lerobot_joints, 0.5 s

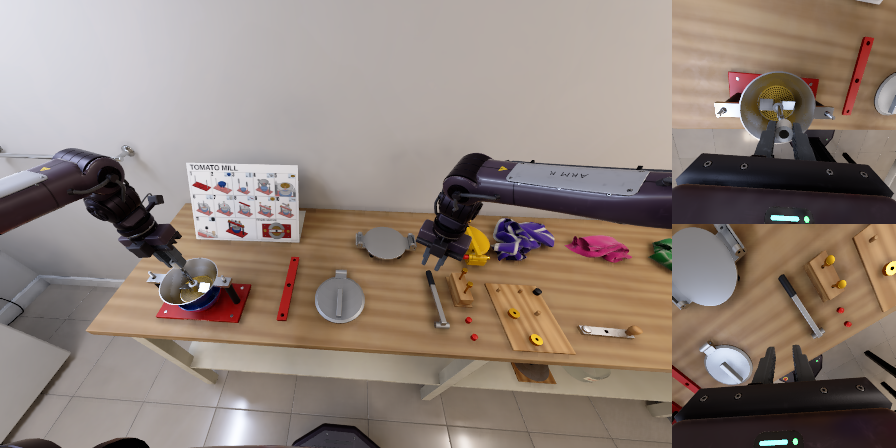R joints 108 35 -126 87 -66 16 -9, 540 -223 201, 0 0 -100, -50 -87 0, 24. L joints 106 69 -116 80 -78 15 -79, 482 460 214, 0 -14 -99, 1 -99 14, 23. Torso joints 880. Base. Head 4 45. Camera 138 8 733, 71 5 -71, 7 -100 0
{"right_j1.pos": 108.5, "right_j2.pos": 34.8, "right_j3.pos": -125.5, "right_j4.pos": 87.4, "right_j5.pos": -65.7, "right_j6.pos": 16.2, "right_j7.pos": -8.8, "right_grip.pos": 22, "left_j1.pos": 106.0, "left_j2.pos": 69.4, "left_j3.pos": -116.5, "left_j4.pos": 79.6, "left_j5.pos": -77.8, "left_j6.pos": 15.5, "left_j7.pos": -79.3, "left_grip.pos": 21, "t1.pos": 879.6, "forward.pos": 0.0, "left.pos": 0.0, "turn_left.pos": 0.0, "pan.pos": 4.3, "tilt.pos": 44.7}

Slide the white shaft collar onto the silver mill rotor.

{"right_j1.pos": 108.5, "right_j2.pos": 34.8, "right_j3.pos": -125.5, "right_j4.pos": 87.4, "right_j5.pos": -65.7, "right_j6.pos": 16.2, "right_j7.pos": -8.8, "right_grip.pos": 22, "left_j1.pos": 104.5, "left_j2.pos": 69.2, "left_j3.pos": -116.7, "left_j4.pos": 79.3, "left_j5.pos": -76.2, "left_j6.pos": 15.4, "left_j7.pos": -79.2, "left_grip.pos": 0, "t1.pos": 879.6, "forward.pos": 0.0, "left.pos": -0.1, "turn_left.pos": 0.0, "pan.pos": 4.2, "tilt.pos": 44.7}
